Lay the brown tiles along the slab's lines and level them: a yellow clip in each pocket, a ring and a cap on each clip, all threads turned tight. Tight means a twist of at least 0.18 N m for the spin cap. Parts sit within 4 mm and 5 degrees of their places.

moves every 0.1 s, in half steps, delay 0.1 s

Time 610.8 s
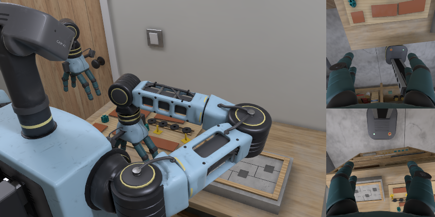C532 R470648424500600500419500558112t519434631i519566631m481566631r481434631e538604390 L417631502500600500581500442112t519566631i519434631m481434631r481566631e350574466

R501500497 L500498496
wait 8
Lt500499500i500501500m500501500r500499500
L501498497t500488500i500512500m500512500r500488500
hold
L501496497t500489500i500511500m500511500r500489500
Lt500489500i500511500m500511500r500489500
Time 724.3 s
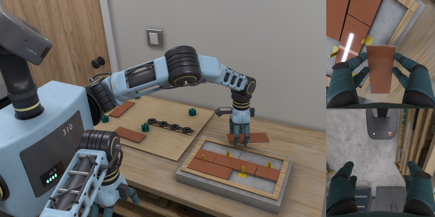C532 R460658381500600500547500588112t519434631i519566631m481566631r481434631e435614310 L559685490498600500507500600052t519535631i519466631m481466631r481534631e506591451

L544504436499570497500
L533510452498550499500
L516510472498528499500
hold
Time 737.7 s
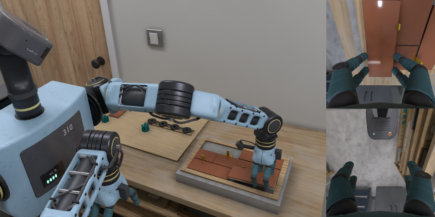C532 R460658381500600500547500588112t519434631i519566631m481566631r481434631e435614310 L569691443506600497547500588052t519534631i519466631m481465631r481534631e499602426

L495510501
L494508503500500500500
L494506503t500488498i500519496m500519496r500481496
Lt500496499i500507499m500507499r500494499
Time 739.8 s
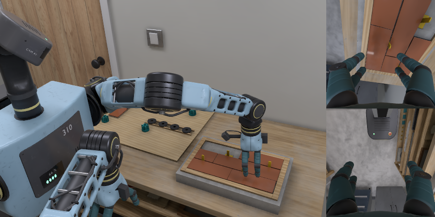C532 R460658381500600500547500588112t519434631i519566631m481566631r481434631e435614310 L561683451510600499526499596069t519542631i519457631m481457631r481543631e493594421

L404500594501408503500
L403502596499408502500
L403502596498406503500
L404502597498406503500e510494515
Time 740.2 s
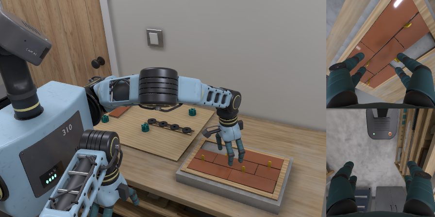C532 R460658381500600500547500588112t519434631i519566631m481566631r481434631e435614310 L543683468508600503468499595069t519542631i519457631m481457631r481543631e490591420

L404502597500406504500e516494521
L404502597501408503500
L404500597501408503500
L403502596499408502500
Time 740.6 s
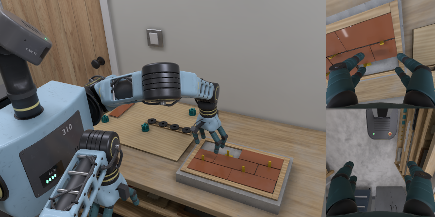C532 R460658381500600500547500588112t519434631i519566631m481566631r481434631e435614310 L528683484504600505424500565069t519542631i519457631m481457631r481543631e492589424

L403500596499406502500
L403502596499406502500e538502562
L404500597499408502500
L404502597499408502500
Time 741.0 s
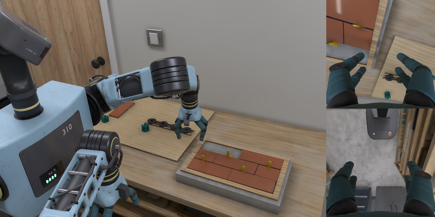C532 R460658381500600500547500588112t519434631i519566631m481566631r481434631e435614310 L512683500501600505401500517069t519542631i519457631m481457631r481543631e498589431

L404500597499408502500
L404500594500408500500
L404500594500408500500
L404500594500408500500
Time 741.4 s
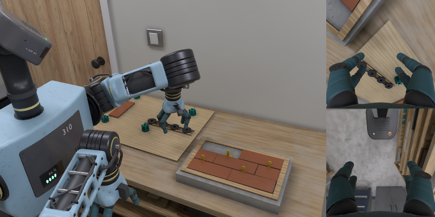C532 R460658381500600500547500588112t519434631i519566631m481566631r481434631e435614310 L496683516498600503407499464069t519542631i519457631m481457631r481543631e504590446

L403500596500408500500
L403500596500408500500e508522622
L404500594501410498500
L404500594501410498500
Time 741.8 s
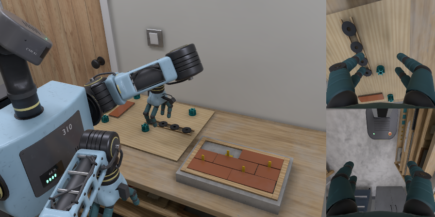C532 R460658381500600500547500588112t519434631i519566631m481566631r481434631e435614310 L482684530497600501434499425069t519542631i519457631m481457631r481543631e508594466

L404500594501410498500
L404500594501408498500
L404502594503408499500
L404500594503408499500
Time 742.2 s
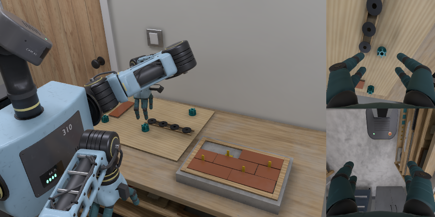C532 R460658381500600500547500588112t519434631i519566631m481566631r481434631e435614310 L464684548498600499487498401069t519542631i519457631m481457631r481543631e505599487

L404500594503408499500
L404500594503410499500
L405502595503410499500
L405500595503410499500
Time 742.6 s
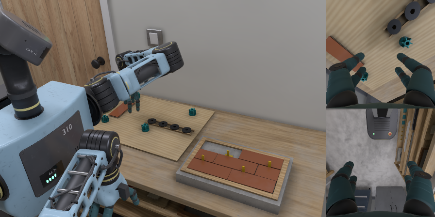C532 R460658381500600500547500588112t519434631i519566631m481566631r481434631e435614310 L448684564499600498540499408069t519542631i519457631m481457631r481543631e496606506

L407502592504410498500
L413514586504418498500
L424526576505430499500
L447544552504454500500
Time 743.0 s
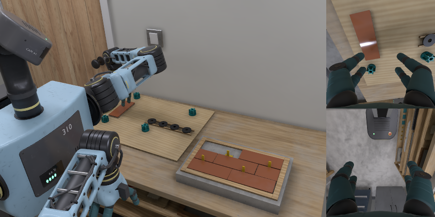C532 R460658381500600500547500588112t519434631i519566631m481566631r481434631e435614310 L433685579500600498580499439069t519542631i519457631m481457631r481543631e481613520

L470550531
L490540513
L500522504
hold
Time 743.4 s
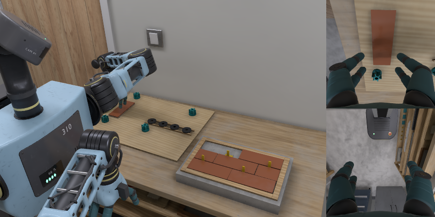C532 R460658382500600500547500588112t519434631i519566631m481566631r481434631e435614310 L428692585500600499588500452069t519542631i519457631m481457631r481543631e472618526

hold
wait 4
L499500497
hold
hold
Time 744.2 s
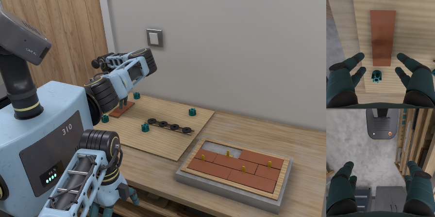C532 R460658381500600500547500588112t519434631i519566631m481566631r481434631e435614310 L428693585500600500588500452069t519542631i519457631m481457631r481543631e472618526

hold
L499514497
L502530497
L502542497
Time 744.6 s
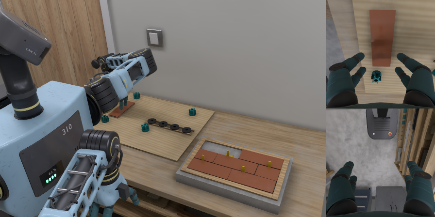C532 R460658381500600500547500588112t519434631i519566631m481566631r481434631e435614310 L428694585500600500588500452069t519542631i519457631m481457631r481543631e472618526

L502544497
L499544497
L498538499
L497526498
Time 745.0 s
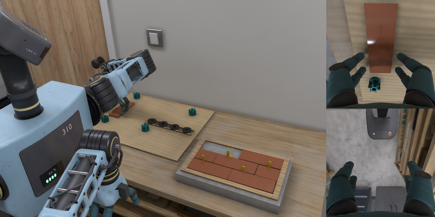C532 R460658381500600500547500588112t519434631i519566631m481566631r481434631e435614310 L429702584500600500588500452069t519542631i519457631m481457631r481543631e471619526

hold
hold
Lt500493500i500506500m500506500r500494500
Lt500488500i500512500m500512500r500488500
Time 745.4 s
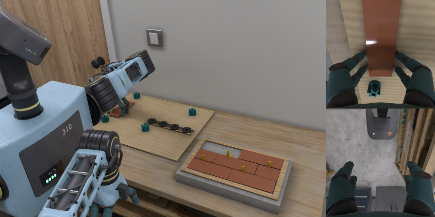C532 R460658381500600500547500588112t519434631i519566631m481566631r481434631e435614310 L429705584500600500588500452069t519542631i519457631m481457631r481543631e469620527

Li500512500m500512500r500488500
Lt500497500i500505500m500505500r500495500
Lt500493499i500511498m500511498r500490498
Lt500486498i500521496m500522496r500480496
Lt500483497i500526494m500526494r500475495
Lr500476495
hold
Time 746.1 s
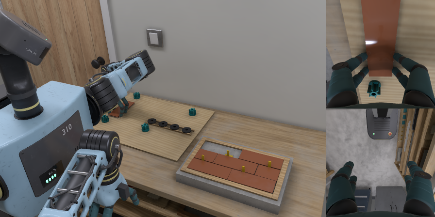C532 R460658381500600500547500588112t519434631i519566631m481566631r481434631e435614310 L429705584500600500588500452052t519533631i519465631m481465631r481534631e469620527

hold
L498472499
L501442498
L507406492
L518388481500504500500
L546404457500516500500
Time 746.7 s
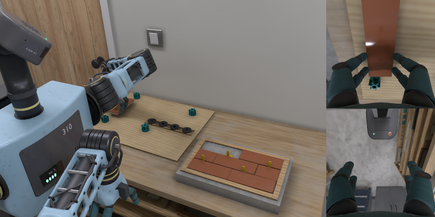C532 R460658382500600500547500588112t519434631i519566631m481566631r481434631e435614310 L429697584500600500588500452052t519533631i519465631m481465631r481534631e472618526

L575436435498530499500
L597468417498542499500
L605486411498546499500
L607494407498548499500
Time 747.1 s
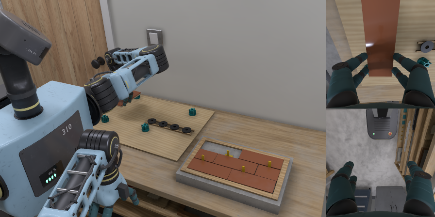C532 R460658381500600500547500588112t519434631i519566631m481566631r481434631e435614310 L439685575500600500580500441052t519533631i519465631m481465631r481534631e486612517

L605498406498548499500
L605498406498548499500
L605498406498548499500
L607498407498548499500
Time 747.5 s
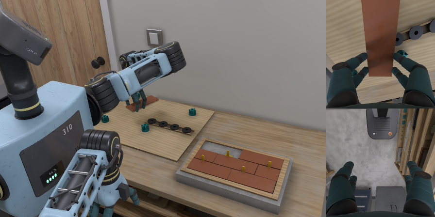C532 R460658381500600500547500588112t519434631i519566631m481566631r481434631e435614310 L458684561500600501561501421052t519533631i519465631m481465631r481534631e499605501

L608498405498548499500
L607498407498548499500e530466385
L605498406499548497500e520468387
L605498406499548497500e511470389
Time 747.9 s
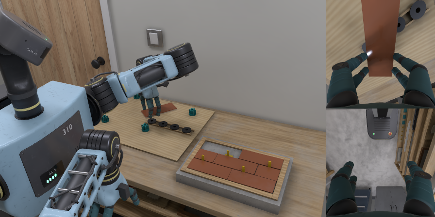C532 R460658381500600500547500588112t519434631i519566631m481566631r481434631e435614310 L476684545500600500537501407052t519533631i519465631m481465631r481534631e507599482

L605496406499546497500e504478389
L605496406498546499500e498482392
L606496409498546499500e492488398
L606498409498548499500e487492402
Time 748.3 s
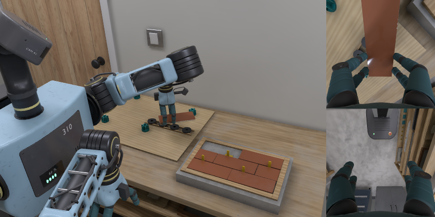C532 R460658381500600500547500588112t519434631i519566631m481566631r481434631e435614310 L494684530500600501511501401052t519533631i519465631m481465631r481534631e508595463

L606498409499548497500e483494409
L607496407499548497500e480498419
L605496406499546497500e479500425
L604496408498546499500e480504435
